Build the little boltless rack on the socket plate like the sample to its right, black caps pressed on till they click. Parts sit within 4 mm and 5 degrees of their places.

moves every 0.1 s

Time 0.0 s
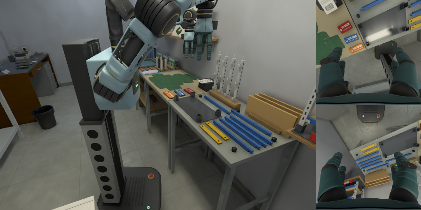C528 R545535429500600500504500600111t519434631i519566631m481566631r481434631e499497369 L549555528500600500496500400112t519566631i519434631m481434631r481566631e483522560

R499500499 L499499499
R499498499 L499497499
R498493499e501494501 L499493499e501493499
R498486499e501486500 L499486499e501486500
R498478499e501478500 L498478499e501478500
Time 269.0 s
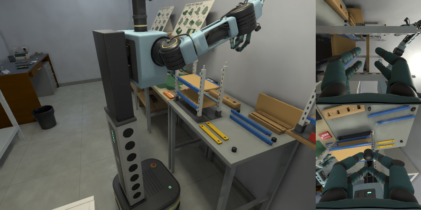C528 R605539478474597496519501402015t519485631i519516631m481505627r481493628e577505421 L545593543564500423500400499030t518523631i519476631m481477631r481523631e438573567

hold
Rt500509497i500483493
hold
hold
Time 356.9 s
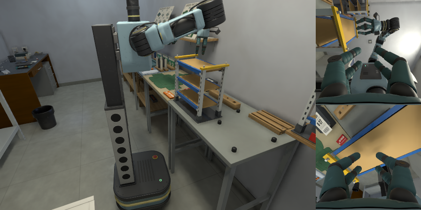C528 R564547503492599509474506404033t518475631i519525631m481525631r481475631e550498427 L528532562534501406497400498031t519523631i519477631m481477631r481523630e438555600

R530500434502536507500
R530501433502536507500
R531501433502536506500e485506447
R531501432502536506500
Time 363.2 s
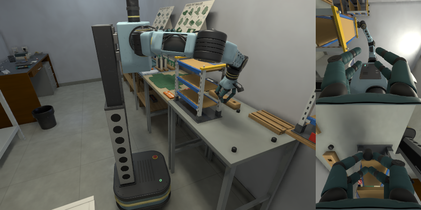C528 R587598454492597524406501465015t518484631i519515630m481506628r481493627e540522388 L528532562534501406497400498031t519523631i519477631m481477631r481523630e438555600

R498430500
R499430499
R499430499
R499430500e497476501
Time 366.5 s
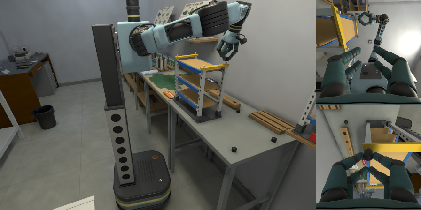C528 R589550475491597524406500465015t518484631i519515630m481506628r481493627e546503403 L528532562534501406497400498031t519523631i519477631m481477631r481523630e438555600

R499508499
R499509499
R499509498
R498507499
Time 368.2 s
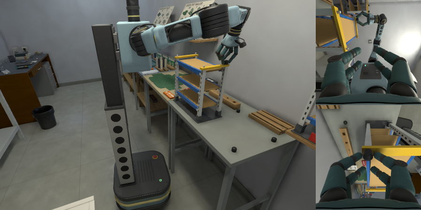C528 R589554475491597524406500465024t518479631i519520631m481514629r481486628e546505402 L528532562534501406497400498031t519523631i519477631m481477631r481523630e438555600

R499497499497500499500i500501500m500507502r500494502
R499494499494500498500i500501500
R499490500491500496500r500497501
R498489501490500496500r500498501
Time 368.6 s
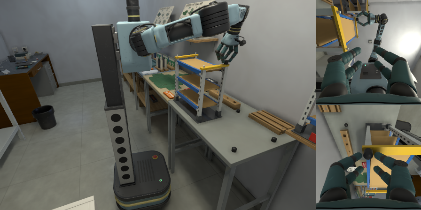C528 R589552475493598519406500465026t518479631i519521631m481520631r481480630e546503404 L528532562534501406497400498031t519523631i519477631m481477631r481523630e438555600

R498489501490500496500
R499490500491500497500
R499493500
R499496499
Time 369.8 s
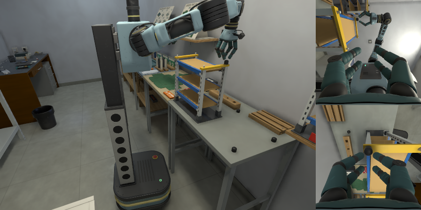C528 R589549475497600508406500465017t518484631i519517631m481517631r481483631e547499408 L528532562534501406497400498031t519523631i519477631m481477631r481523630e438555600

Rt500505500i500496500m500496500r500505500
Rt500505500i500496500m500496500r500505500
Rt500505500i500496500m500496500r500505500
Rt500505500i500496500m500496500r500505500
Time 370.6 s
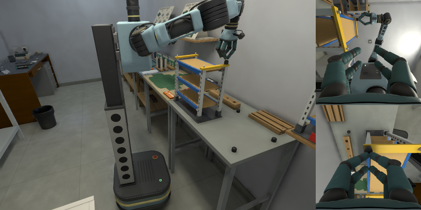C528 R589549475497600508406500465000t518495631i519509631m481509631r481494631e547499408 L528532562534501406497400498031t519523631i519477631m481477631r481523630e438555600

R499503499t500501500i500499500m500501500r500501500
R499508499t500510496i500486494m500487494r500514493
R499513499t500522487i500469480m500470480r500531479
R499515499t500531477i500457462m500458463r500542461
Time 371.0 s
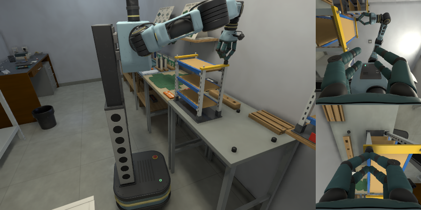C528 R589550476498600508406501465000t518498630i519508631m481507630r481497630e547500408 L528532562534501406497400498031t519523631i519477631m481477631r481523630e438555600

R499517499t500532473i500455456m500456457r500543455
Rm500457458
Rt500531475i500456457
Ri500456458
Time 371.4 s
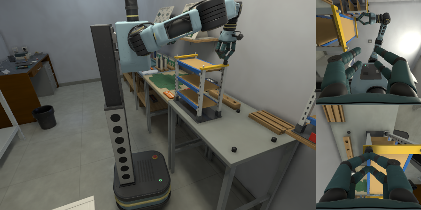C528 R589550476499600507406501465000t518498629i519507630m481506630r481497630e547500409 L527532563534501406497400498031t519523631i519477631m481477631r481523630e438555600

Rt500531476
hold
R501513498t500530476i500457459m500458459r500542457
R501504498t500520486i500466474m500467474r500532473
R503494496t500497498i500492494m500493494r500505494
R509487484t500480502i500515501m500516501r500482501
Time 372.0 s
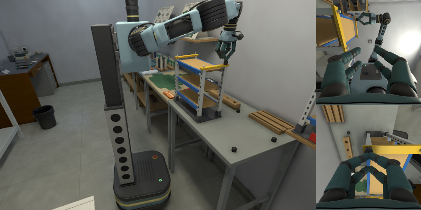C528 R589550475498600506406500465000t518496629i519506630m481506630r481496630e547500409 L528532562534501406497400498031t519523631i519477631m481477631r481523630e438555600

R515481469t500479502i500518501m500518501r500479501
R518486453m500517502
R521498443i500510501e491504475
R520516438e489509471
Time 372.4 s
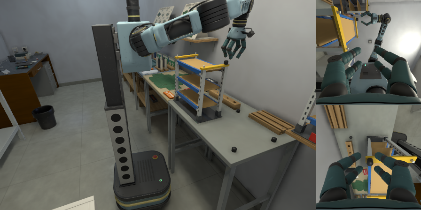C528 R595546463497600508406500465030t518476631i519523631m481523631r481477631e545500402 L528532562534501406497400498031t519523631i519477631m481477631r481523630e438555600

R515530439
R506543445
R497551451
R490555456
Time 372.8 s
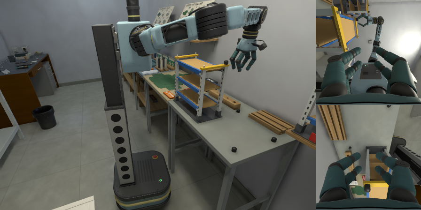C528 R599559444497600508406500465032t518475631i519524631m481524631r481475631e540506391 L528532562534501406497400498031t519523631i519477631m481477631r481523630e438555600

R487557459
R486558460
R486559460
R486559460
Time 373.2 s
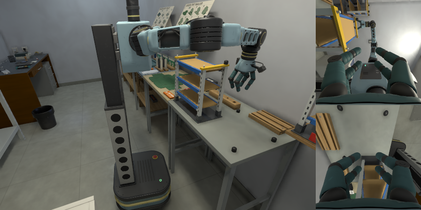C528 R595576432497600508406500465032t518475631i519524631m481524631r481475631e534514382 L528532562534501406497400498031t519523631i519477631m481477631r481523630e438555600

R486559460
R486559460
R486559461e487516487
R486559460e489515491
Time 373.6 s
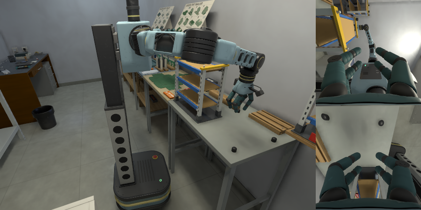C528 R590598417497600508406500465032t518475631i519524631m481524631r481475631e529521376 L528532562534501406497400498031t519523631i519477631m481477631r481523630e438555600

R486559461e491512493
R487557461
R488553463
R489544469
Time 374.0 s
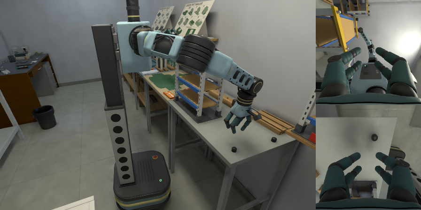C528 R586618404497600508406500465032t518475631i519524631m481524631r481475631e526525375 L528532562534501406497400498031t519523631i519477631m481477631r481523630e438555600

R491533477
R494519487
R497509494
hold
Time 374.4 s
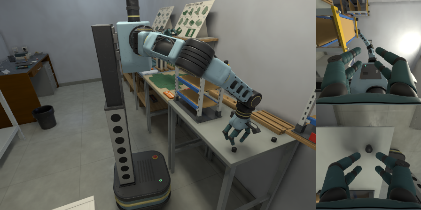C528 R584626399497600508406500465032t518475631i519524631m481524631r481475631e526528374 L528532562534501406497400498031t519523631i519477631m481477631r481523630e438555600

hold
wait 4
R500499501
hold
hold
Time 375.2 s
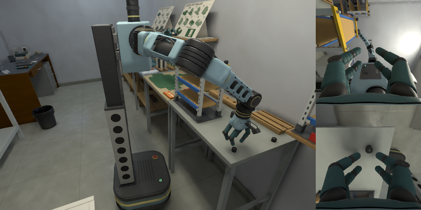C528 R584627399497600508406500465032t518475631i519524631m481524631r481475631e526528375 L528532562534501406497400498031t519523631i519477631m481477631r481523630e438555600

hold
hold
R497509501
R496518502
R496523503
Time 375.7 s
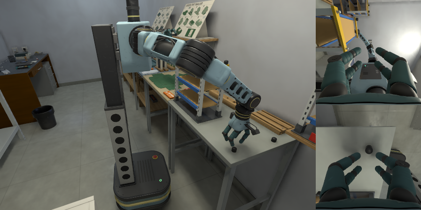C528 R584629399497600508406500465032t518475631i519524631m481524631r481475631e527529375 L528532562534501406497400498031t519523631i519477631m481477631r481523630e438555600

R497523503
R497521502
R498518502
R498512501
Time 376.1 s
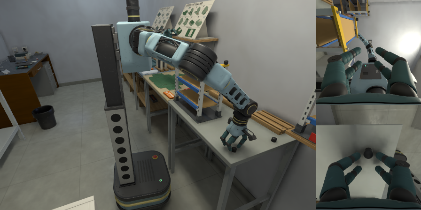C528 R583637400497600508406500465032t518475631i519524631m481524631r481475631e529532378 L528532562534501406497400498031t519523631i519477631m481477631r481523630e438555600

hold
hold
hold
Rt500505500i500495500m500495500r500506500
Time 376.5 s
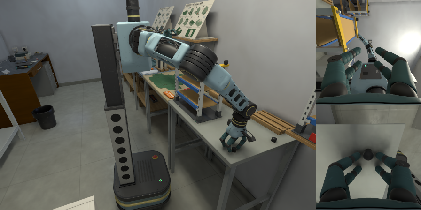C528 R583638400497600508406500465032t518475631i519524631m481524631r481475631e530533378 L528532562534501406497400498031t519523631i519477631m481477631r481523630e438555600

Rt500503500i500499500m500498500r500502500
Rt500505499i500492498m500493498r500508498
Rt500508497i500487496m500487496r500513495
R499498499t500509497i500485495m500485495r500515495
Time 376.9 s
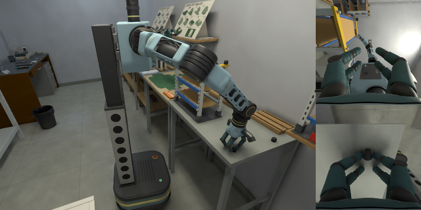C528 R583638400497600508406500465017t518482629i519516629m481515629r481485629e530533378 L528532562534501406497400498031t519523631i519477631m481477631r481523630e438555600

R500490499t500508498m500488497
R500479499i500490497r500507498
R499466501t500507498
R497455504t500508498i500489497m500497500r500503500
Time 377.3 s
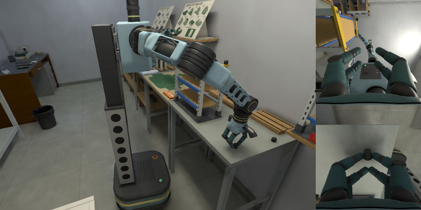C528 R583631400498600508406500465016t518483630i519515629m481507627r481493626e527530376 L528532562534501406497400498031t519523631i519477631m481477631r481523630e438555600

R494446510i500488497
R491440517i500488496m500497499
R490436521
R489435523
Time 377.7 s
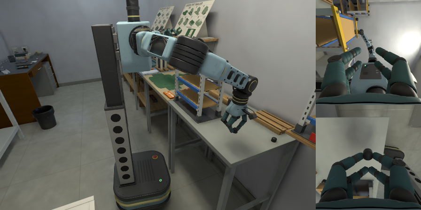C528 R581611405498600508406501465016t518484630i519516630m481507627r481493627e520525371 L528532562534501406497400498031t519523631i519477631m481477631r481523630e438555600

R489434524e486487491
R488434524e489488494
R488434524e493488498
R488435524e497490499
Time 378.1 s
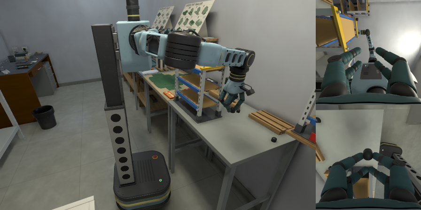C528 R577589413498600508406501465016t518484630i519516630m481507627r481493627e516521368 L528532562534501406497400498031t519523631i519477631m481477631r481523630e438555600

R488435524e500488501
R489435524
R488435524
R488435524
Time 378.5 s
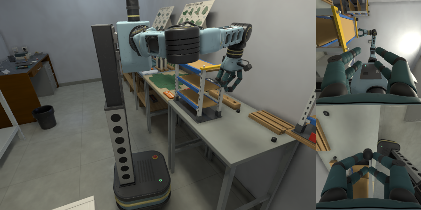C528 R574567421498600508406501465016t518484630i519516630m481507627r481493627e516517368 L528532562534501406497400498031t519523631i519477631m481477631r481523630e438555600

R487435525
R487438528
R484445534
R481455541i500487495r500503499e519475517
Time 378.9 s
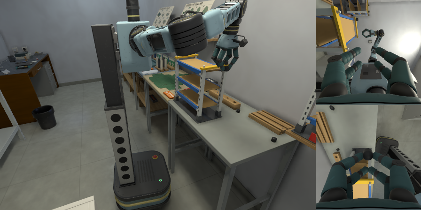C528 R570548431498600508406501465016t518484630i519516630m481507627r481493627e520511371 L528532562534501406497400498031t519523631i519477631m481477631r481523630e438555600

R478470548
R476484552
R476498553
R476509552
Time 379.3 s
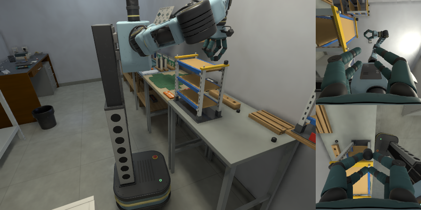C528 R564542446498600507406501465016t518484630i519516630m481507627r481493627e527504378 L528532562534501406497400498031t519523631i519477631m481477631r481523630e438555600

R477515551
R478518548
R481516541e518491523
R485514532
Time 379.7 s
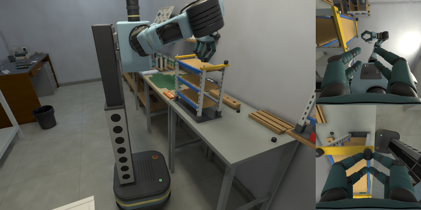C528 R556548463498600507406500465016t518484630i519515630m481507627r481493627e534501386 L528532562534501406497400498031t519523631i519477631m481477631r481523630e438555600

R490509519
R494504509
Rt500506499i500489496m500499500r500501500
Rt500503500i500493498m500504502r500497502
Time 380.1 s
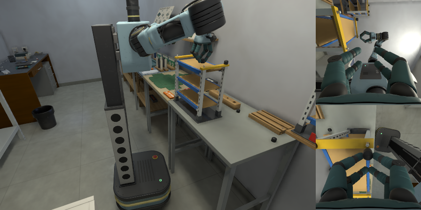C528 R555550467498600508406500465016t518483630i519515630m481507627r481493628e536500389 L528532562534501406497400498031t519523631i519477631m481477631r481523630e438555600

R499500499t500502500i500495499m500505502r500495502
Ri500495498
hold
Rr500499500
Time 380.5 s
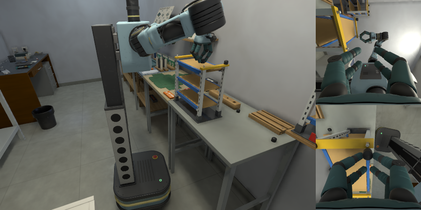C528 R555550467497600508406500465017t518483631i519516630m481511629r481489629e536500389 L528532562534501406497400498031t519523631i519477631m481477631r481523630e438555600

R499500498
hold
hold
hold
R500500496
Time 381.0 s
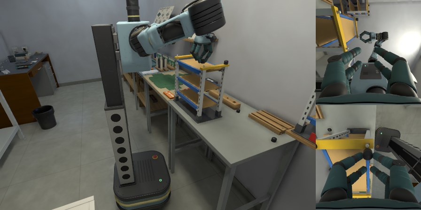C528 R555550467497600508406500465017t518483631i519516630m481511629r481489629e536500389 L528532562534501406497400498031t519523631i519477631m481477631r481523630e438555600

R502500493
R503501491
R503500490
hold
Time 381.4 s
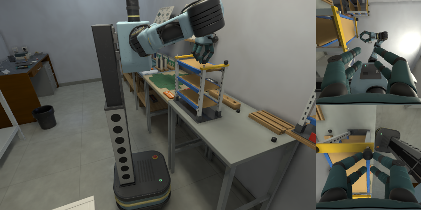C528 R556550464497600508406500465017t518483631i519516630m481511629r481489629e535501387 L528532562534501406497400498031t519523631i519477631m481477631r481523630e438555600

R500500496
R499503498
R499506499
R499508499
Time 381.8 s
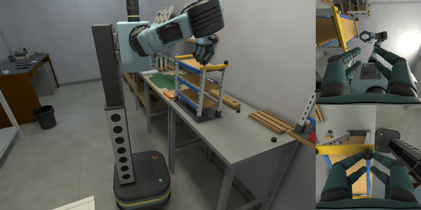C528 R556551464497600508406500465017t518483631i519516630m481511629r481489629e535502386 L528532562534501406497400498031t519523631i519477631m481477631r481523630e438555600

R499508499
R499508499
R499508499
hold
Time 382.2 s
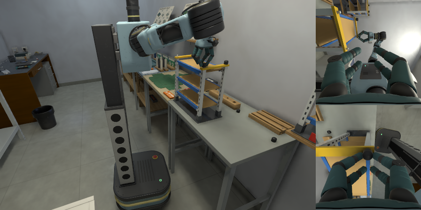C528 R556554464497600508406500465017t518483631i519516630m481511629r481489629e535503386 L528532562534501406497400498031t519523631i519477631m481477631r481523630e438555600

hold
hold
R499500499
hold
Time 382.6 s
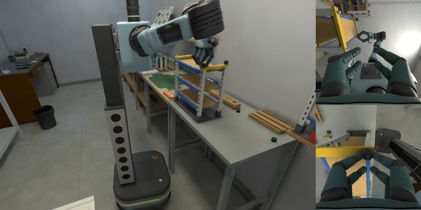C528 R556555464497600508406500465017t518483631i519516630m481511629r481489629e535503386 L528532562534501406497400498031t519523631i519477631m481477631r481523630e438555600

hold
Rt500502499i500498499
Rt500500501i500501500
Rt500498500i500502500m500502500r500498500
Rt500496500i500503500m500504500r500496500
hold
Rt500498500m500505501r500495501
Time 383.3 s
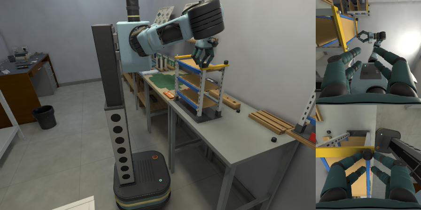C528 R556555464497600508406500465023t518479631i519519630m481514629r481486629e535503386 L528532562534501406497400498031t519523631i519477631m481477631r481523630e438555600

Ri500502500m500505501r500494501
Ri500502501m500505502
R499496499m500504501r500495501
R500491499m500503501r500497501
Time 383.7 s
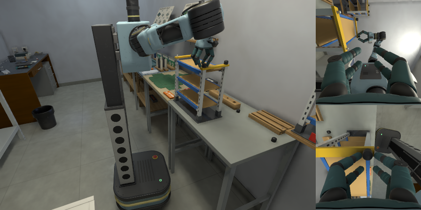C528 R556554464497600508406500465026t518479631i519521631m481519631r481481630e535503386 L528532562534501406497400498031t519523631i519477631m481477631r481523630e438555600

R500486498
R500484498
R500486498m500501500
R500491499
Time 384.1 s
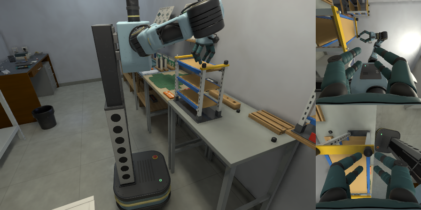C528 R556550463497600508406500465026t518479631i519521631m481521631r481479631e535502386 L528532562534501406497400498031t519523631i519477631m481477631r481523630e438555600

hold
R499498499
hold
hold
Rt500505500i500495500m500495500r500504500
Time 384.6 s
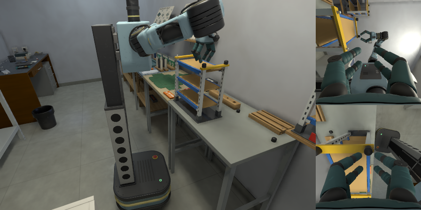C528 R556549463497600508406500465026t518479631i519521631m481521631r481479631e535501386 L528532562534501406497400498031t519523631i519477631m481477631r481523630e438555600

R499500499
Rt500505500i500495500r500504500
Rt500505500i500495500m500495500r500504500
Rt500505500i500495500m500495500r500504500
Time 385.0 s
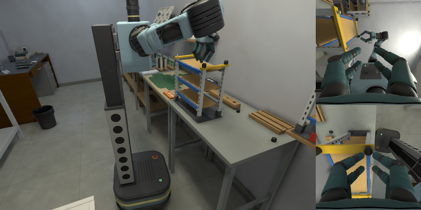C528 R556549463497600508406500465015t518484631i519516631m481516631r481483631e535501386 L528532562534501406497400498031t519523631i519477631m481477631r481523630e438555600

Rt500505500i500495500r500504500
Rt500505500i500495500m500495500r500504500
Rt500505500i500495500m500495500r500504500
Rt500505500i500495500m500495500r500504500
